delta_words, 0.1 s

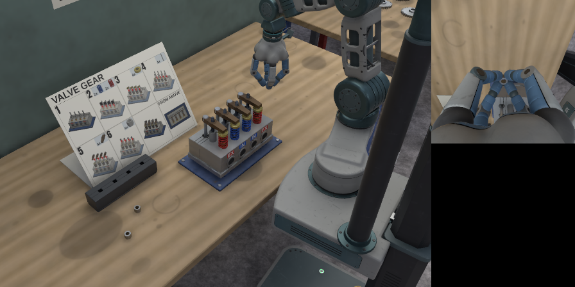R 166 845 1252, 0 100 1, 5 1 -100, 13, tips 0 -15 157, 17 0 157, 0 17 158, -15 0 157. Base. Camera 996, -1 67 75, 100 1 0

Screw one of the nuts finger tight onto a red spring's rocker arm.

R left 24 up 29 near 36 tipnear 1 ccw 12 close 13t500508496i488500494m500487494r512500494 B500500500
